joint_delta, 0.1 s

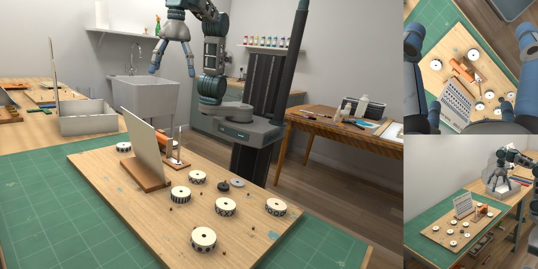R joints 33 -42 -1 82 0 99 -80, 504 -37 297, 0 0 -100, 0 100 0, 160, tips 0 -93 158, 93 0 158, 0 93 158, -93 0 158. Torso joints 556. Base. Camera 1088 601 374, -73 -59 -34, -66 75 10

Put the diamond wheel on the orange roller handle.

R501499498502503499497500 B504500535
